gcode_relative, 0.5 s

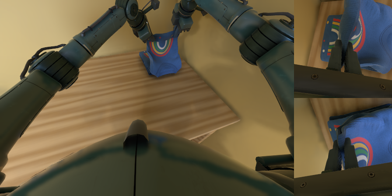R 720 -197 944, 46 6 -89, -86 -22 -46, 7. L 683 -72 944, 52 -49 -70, -85 -23 -47, 7. Base. Head -4 52. Camera 104 -5 1196, 61 -4 -79, -7 -100 0

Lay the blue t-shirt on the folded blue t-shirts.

T1 G91 G1 X13.7 Y3.6 Z-12.7 A1.2 B-3.5 C0.1 S4.4
T2 G91 G1 X13.5 Y3.8 Z-12.5 A0.7 B-3.2 C0.1 S5.2
